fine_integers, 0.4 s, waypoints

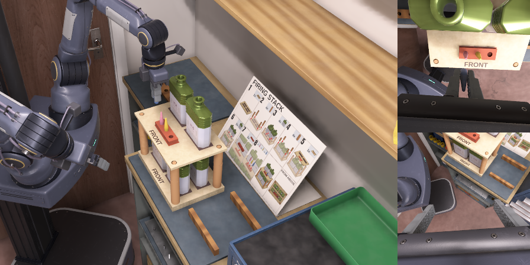R 350 -340 439, 10 53 -84, 98 -18 0, 110. L 425 50 354, 0 0 -100, 59 -80 0, 13. Base. Camera 789 -1114 1300, -14 73 -67, 98 20 1
34950,-34023,43936,-20840,-17320,-6221,11000,42453,4977,35408,29808,9830,-27,1297,0,0,0

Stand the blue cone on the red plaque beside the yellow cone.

34956,-34059,43928,-20850,-17299,-6218,11000,47830,184,30618,29536,10352,4,1036,-1,-2,0
